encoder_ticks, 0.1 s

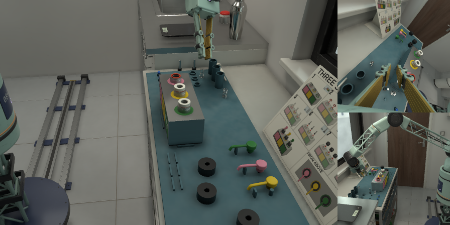R joints -9 58 76 -40 70 103, 905 -63 204, -17 -64 -75, -91 -19 36, 23. Torso joints 224. Base. Camera 413 -1088 716, 26 77 -58, 95 -31 0
1942,2712,2913,1595,2850,3218,23,224,0,0,2048

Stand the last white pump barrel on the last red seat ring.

1953,2691,2911,1666,2742,3007,23,224,0,0,2048
